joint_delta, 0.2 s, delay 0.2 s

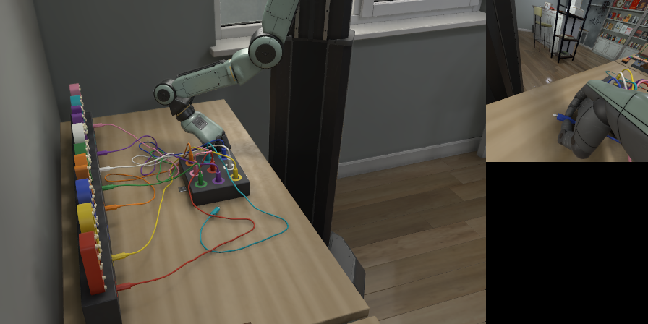R joints 81 10 61 9 -111 -136, 119 -255 8, -30 16 -94, 46 89 0, 0, tips 23 41 128, 25 67 130, 8 53 78, -14 50 70. Torso joints 826. Base. Camera 1432 187 840, -82 -22 -53, -26 97 -1

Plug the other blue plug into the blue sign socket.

R493445624491505541501t500507497i501493497m500501498r500501498 B500500500
